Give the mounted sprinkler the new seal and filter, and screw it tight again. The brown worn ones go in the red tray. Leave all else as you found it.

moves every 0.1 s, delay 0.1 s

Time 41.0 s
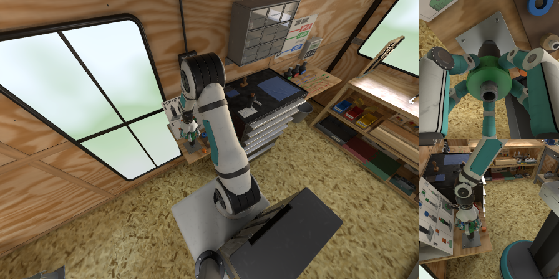C555 R467695396500600500561500421050t500467647i531490646m519526646r480527646l469490646e495553338

R501498500500488500500r521471480l532511481
R501498499500478500500i466509480m480471480r522471480
R501498499500468500500t500526487m482470480r523472480l531513481
R501498499500459500500i466507481r524473480l531514481
R501498499500452500500
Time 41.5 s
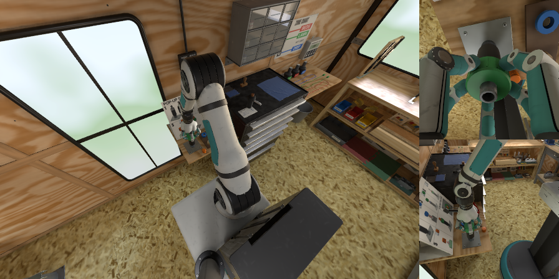C555 R467695396500600500587500450048t500468646i530492646m517526646r479526646l470489646e495553338

R501498499500448500500
R501498499500447501500
R501498499500448501500
R501498499500448500500i466507480m481471480l531513481
R501498499500448500500
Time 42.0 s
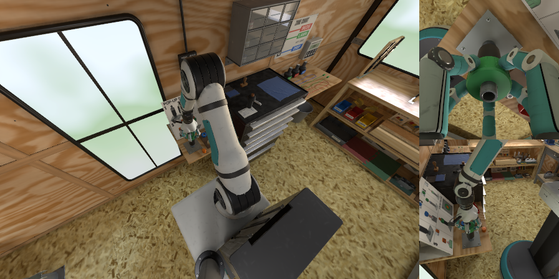C555 R467695396500600500590500544048t500468646i530491646m518526646r481527646l469490646e495553338

R501498499500448500500
R501498500500448500500
R501498500500448500500
R501498500500448500500
R501498500499448500500
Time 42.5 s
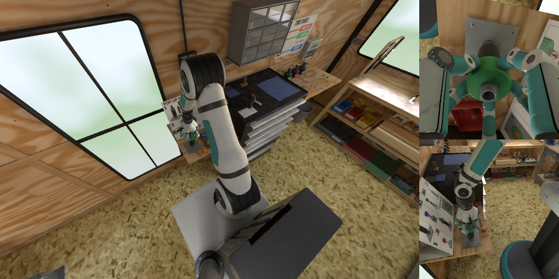C555 R467695396500600500521500598048t500468646i530490646m519525646r481527646l469490646e495553338

R501498500499448500500
R501498500500448500500
R501498500500448500500
R501498500500447500500
R501498500500447500500
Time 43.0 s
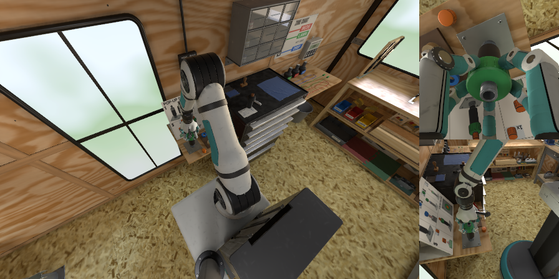C555 R467695396500600500423500564048t500468646i530490646m519525646r481527646l469490646e495553338

R501498500500448500500
R501498500500448500500
R501498500500448500500
R501498500500448500500
R501498500500448500500i465507480r521471481l531513481
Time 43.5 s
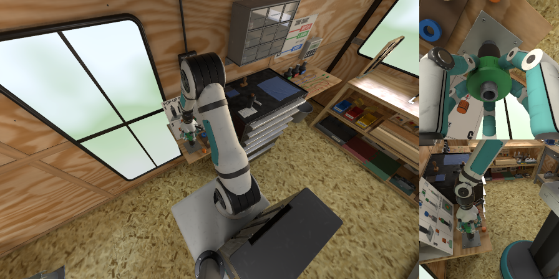C555 R467695396500600500405500469048t500468646i530490646m519525646r481527646l470490646e495553338

R501498500500448500500
R501498500500448500500
R501498500500448500500
R501498500500448500500
R501498500500452500500
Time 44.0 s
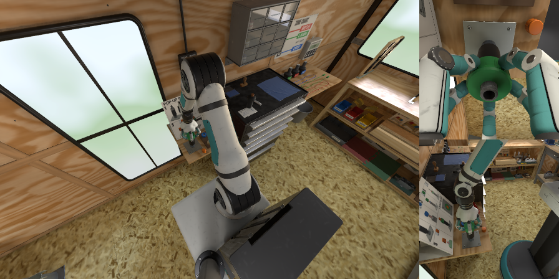C555 R467694396500600500474500404048t500468646i530490646m519525646r481527646l469490646e495553338

R501498500500460500500
R501498500500473500500
R501498500500488500500
hold
hold
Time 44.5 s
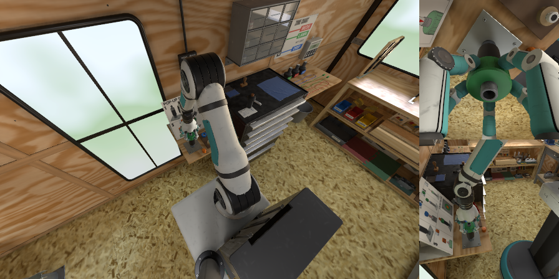C555 R467694396500600500525500403048t500468646i530490646m519525646r481527646l469490646e495553338

R501498499500501500500t500520491i473506486m485477487r516477487l525510487
Rt500507498i490502497m494492497r506492497l509504497
R501498500500501500500t500499500i500500501m499500500r500500501l500500501
Ri501500500m500501500r500501500l499500500
Rt500499499r500500499
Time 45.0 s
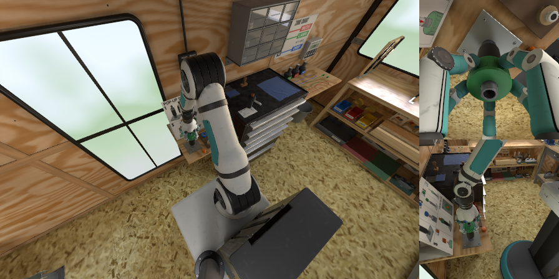C555 R467694396500600500524500403051t500467647i532490647m520526647r480528647l469490646e495553338

R501500499500503500500i500500499m500500499r500500499l500500499
R501500499500513500500t500498499i502499499m501501499r499501499l498499499
R501499499500524500500t500494500i506498499m503505499r496504499l494497499
R501499499501537500500t500493501i506498500m504506500r496505500l493497501
R501499499501546500500t500496501i504498500m503504500r497503500l496498501
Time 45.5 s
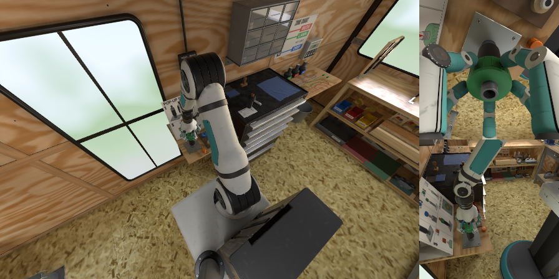C555 R467694396500600500498500400059t500462646i536489646m522530646r478531646l464489645e495553338

R501499499500549500500
R501499500500550500500
R501499500500550500500
R501499499500549500500m499500500
R501499499500549500500
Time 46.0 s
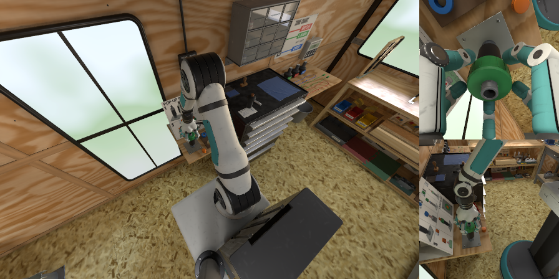C555 R467694396500600500418500443065t500460647i538487646m524533646r476533646l462487646e495553338

R501500500500550500500
R501500500500550500500
R501499499500550500500
R501499499500550500500
R501499500500550500500
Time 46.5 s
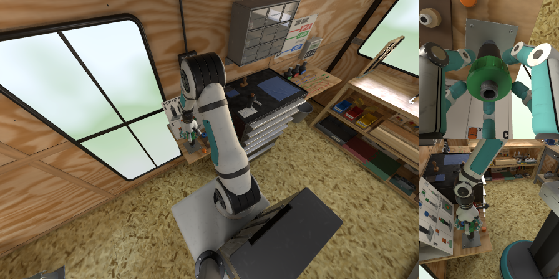C555 R467694396500600500403500525065t500459647i538487646m523533646r476533646l462487646e495553338

R501499500500550500500
R501499499500549500500
R501499499500549500500
R501499500500550500500
R501499500500550500500
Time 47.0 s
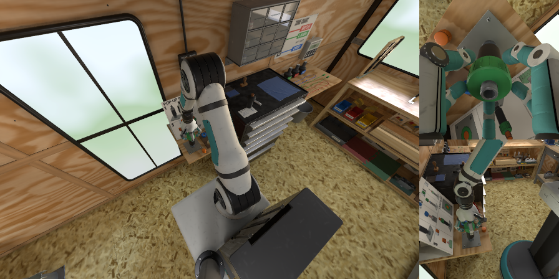C555 R467694396500600500464500593065t500459647i538487646m523533646r476533646l462487646e495553338

R501499499500550500500
R501499499501550500500
R501499500501550500500
R501499500500549500500
R501500499500549500500
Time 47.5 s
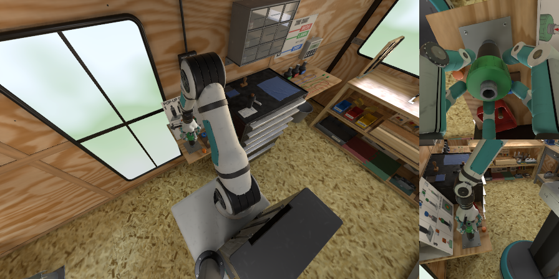C555 R467694396500600500564500577065t500459647i538487646m523533646r476533646l462487646e495552338

R501500499500550500500
R501499499500549500500
R501499500500543500500
R501499500500534500500
R501499499500519500500
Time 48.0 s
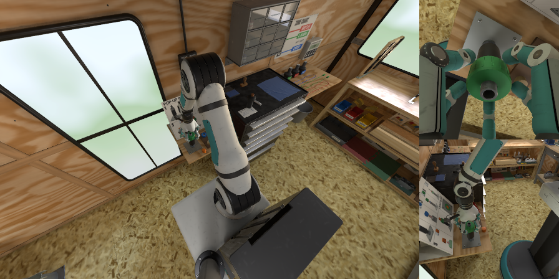C555 R467694396500600500600500501065t500459647i538487646m523533646r476533646l462487646e495553338

hold
hold
hold
Rt500504500i498501500m499498500r502498500l503501500
R501499500t500505500i496502500m498496500r502497500l504502500
Rt500505500l504502500
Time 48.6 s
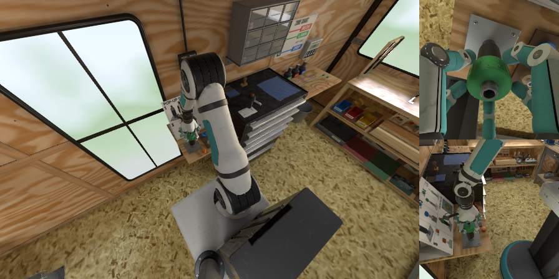C555 R467694396500600500600500490063t500461647i538487646m523532646r477532646l463488646e495553338

Rt500505500i496501500m498497500r502497500l504502500
Rt500505500i496501500m497497500r502497500l505501500
Rt500505500i496501500m497497500r502497500l505501500
Rt500500499i496501500m497497500r502497500l500499500
Ri499500500m501500500r502497500
Rt500506498i495502498m497495498r503496499l507502498
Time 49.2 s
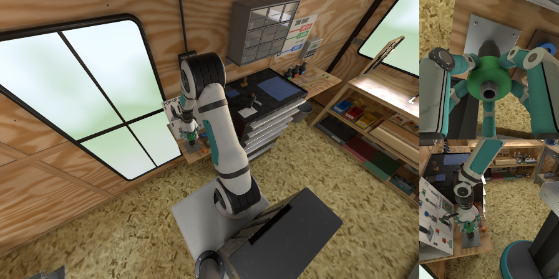C555 R467694396500600500600500490053t500466647i532489647m520528647r479528646l466489647e495553338

Rt500517494i482506492m489484492r511486493l521507491
Rt500526489i470510484m481474484r518476485l533511483
Rt500528486i467511480m479471480r520473481l535511479
R501499499500493500500i468510481
R502499499500479500500l534509480
R502498499500466500500
R502498499500456500500
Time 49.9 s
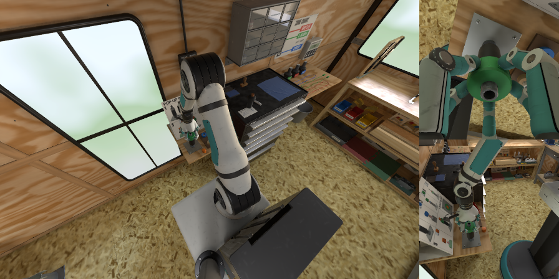C555 R467694396500600500600500505048t500469646i530490646m519527646r481526646l469491646e495553338

R502498500500450500500
R502498500500448500500
R501498500500448500500
R501498500500448500500
R501498500500448501500
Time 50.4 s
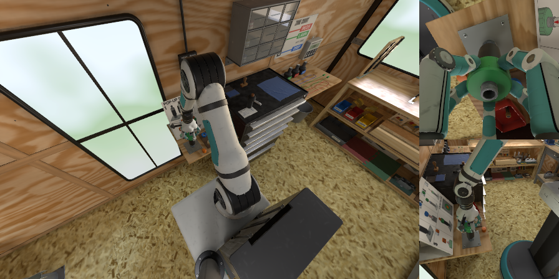C555 R467694396500600500557500582048t500469646i530490646m519527646r481526646l469491646e495552338

R501498500500448501500
R501498500500448500500i469511481r519473481l535508480
R501498500500448500500
R501498500500449500500
R501498500500449500500
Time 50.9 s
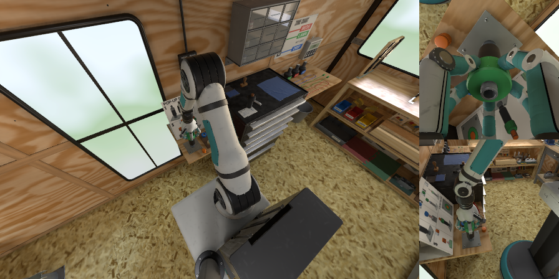C555 R467694396500600500462500592048t500469646i530490646m519527646r481526645l469491646e495552338

R501498500500448500500
R501498500500448501500
R501498500500448501500
R501498500500448500500
R501498500500449500500
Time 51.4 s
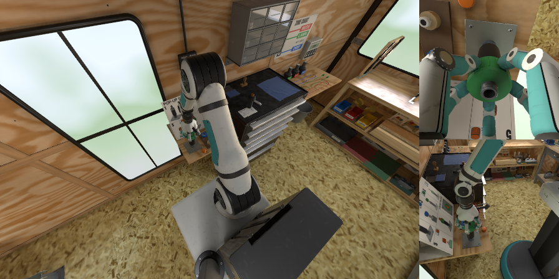C555 R467694396500600500402500519048t500469646i530490646m519527646r481526645l469491646e495552337

R501498500500449500500
R501498500500448500500t500526487m481471481
R501498500500448500500
R501498499500449500500
R501498499500448500500
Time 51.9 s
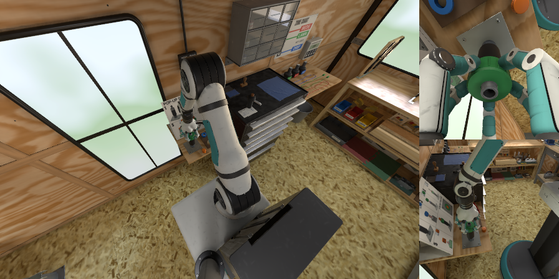C555 R467694396500600500430500429048t500469646i530490646m519527646r481526645l469491646e495552337

R501498499499448500500
R501498499499452500500
R501499499500460500500
R501499499500472500500
R501499499500486500500
